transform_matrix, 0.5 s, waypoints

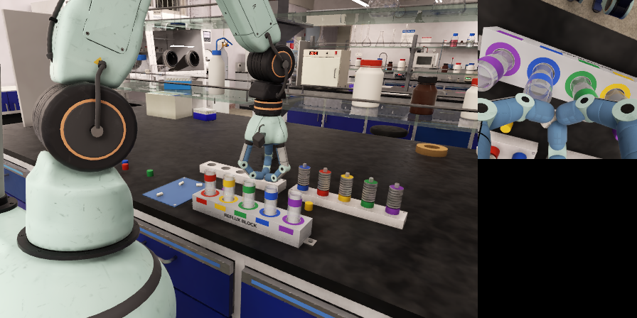R 312 -109 937, 0 1 -100, 18 98 1, 5, tips 0 -12 132, 8 3 131, -10 5 132. Base. Camera -284 -437 1205, 79 53 -31, 56 -83 2
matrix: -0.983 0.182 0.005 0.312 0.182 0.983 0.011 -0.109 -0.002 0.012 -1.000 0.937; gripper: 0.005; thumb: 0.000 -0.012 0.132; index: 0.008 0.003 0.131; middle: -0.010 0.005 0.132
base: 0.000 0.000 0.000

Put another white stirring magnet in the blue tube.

matrix: -0.983 0.182 0.005 0.310 0.182 0.983 -0.006 -0.132 -0.006 -0.005 -1.000 0.925; gripper: 0.000; thumb: 0.000 -0.007 0.129; index: 0.006 0.002 0.130; middle: -0.005 -0.002 0.126
base: -0.001 0.000 0.000
